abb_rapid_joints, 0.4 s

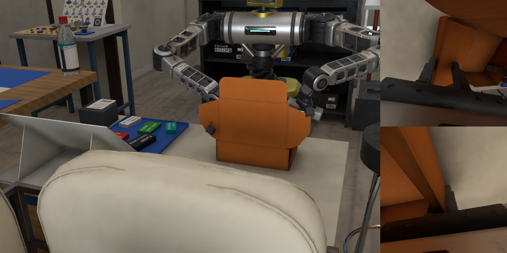R joints 78 19 -101 82 101 -83 63, 384 -56 23, -38 2 -92, -4 -100 0, 9. L joints 82 52 -95 104 -87 68 -132, 430 169 80, -1 -28 -96, -4 -96 28, 36. Torso joints 329. Base. Camera 1684 283 640, -87 -32 -38, -33 94 -4
T_ROB_R: MoveAbsJ [77.7,19.2,-100.7,81.8,101.1,-83.3,63.3], vmax, fine, tool0;
T_ROB_R: g_MoveTo 9.1;
T_ROB_L: MoveAbsJ [81.8,51.5,-95.2,104.0,-86.9,67.7,-132.1], vmax, fine, tool0;
T_ROB_L: g_MoveTo 36.0;
Set_torso [329.2];
Set_base [0.0,0.0,0.0];

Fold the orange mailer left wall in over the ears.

T_ROB_R: MoveAbsJ [76.9,19.0,-100.9,80.9,101.2,-82.9,62.5], vmax, fine, tool0;
T_ROB_R: g_MoveTo 6.7;
T_ROB_L: MoveAbsJ [83.2,41.2,-99.6,98.8,-88.9,78.9,-125.3], vmax, fine, tool0;
T_ROB_L: g_MoveTo 30.3;
